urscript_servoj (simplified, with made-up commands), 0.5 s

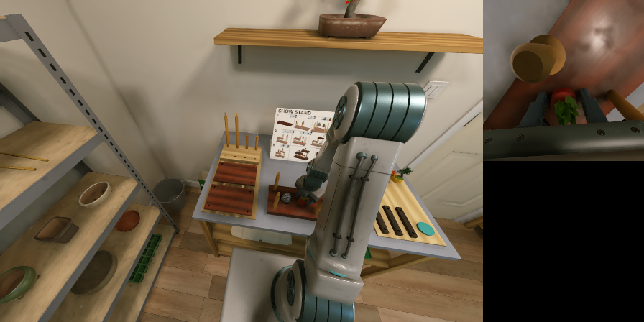R joints 2 27 -8 131 7 20 29, 430 -65 47, 2 -2 -100, -71 -70 0, 50. Torso joints 529. Base. Camera 3 162 721, 68 10 -73, 15 -99 0
servoj([0.0385, 0.4726, -0.1415, 2.2943, 0.1279, 0.3555, 0.5105])
rq_move(140)
set_torso([0.529])
set_base([0.000, 0.000, 0.0000])

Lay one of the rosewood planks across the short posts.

servoj([-0.0160, 0.2928, -0.2001, 2.2682, 0.0715, 0.5605, 0.5585])
